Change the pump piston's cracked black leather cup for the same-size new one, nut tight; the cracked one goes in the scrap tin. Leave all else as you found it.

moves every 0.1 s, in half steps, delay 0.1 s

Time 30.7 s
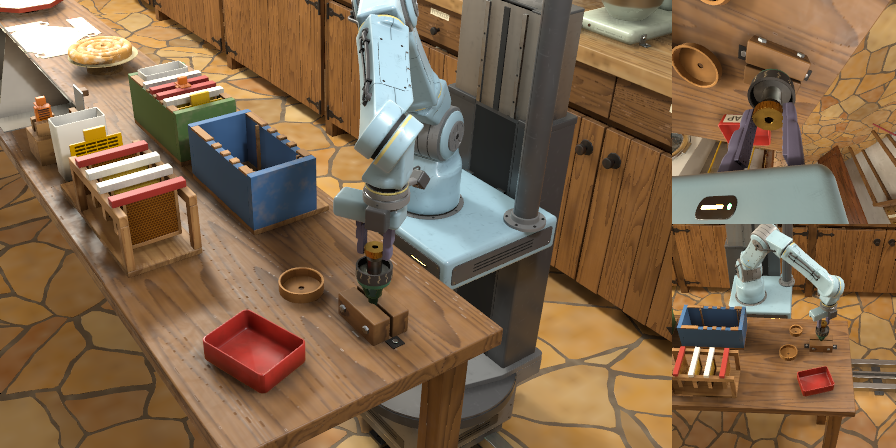C531 R520671508500600500595500468030e520598586

R497500516501392498500
R494500515501394498500
R492500514500394500500e469506514
R490500512500396500500
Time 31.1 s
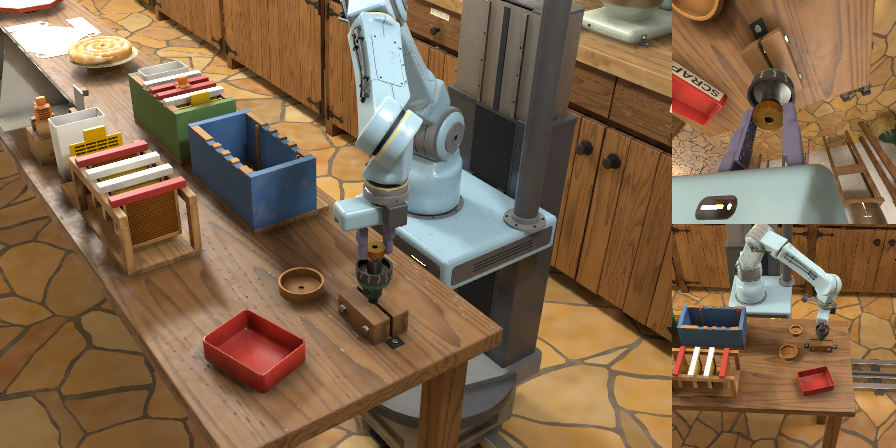C531 R519671511500600500589500546030e516598589

R488500511501398498500
R485500508500398500500
R484500506500396500500
R485500502500396500500
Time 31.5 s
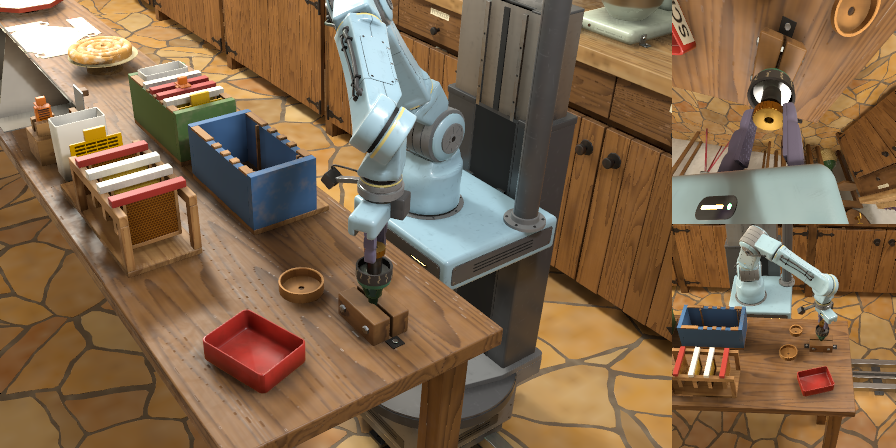C531 R517671512500600500531500595030e509600592

R485500500500396500500
R484500497500396500500e461526497
R487500494501394498500e435548493
R488500492501396498500e420566487
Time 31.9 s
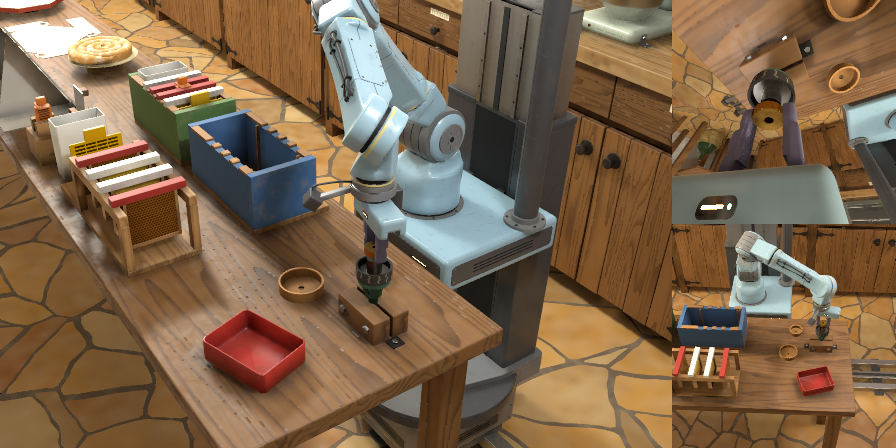C531 R514671512500600500455500589030e503604592

R492500493500416500500e437558488
R493500494500442500512e467534490
R494500498501470498500
R493500502
